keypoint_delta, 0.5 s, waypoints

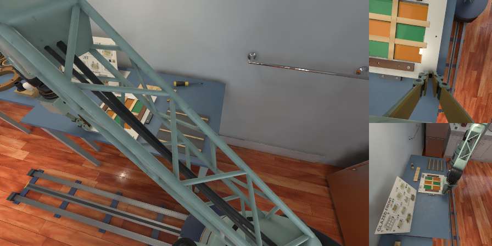R -533 677 458, 0 100 0, -24 0 -97, 12. Base. Camera 1582, 0 82 57, 100 0 0

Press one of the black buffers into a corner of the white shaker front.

R501508499496500489502500512 B500500500
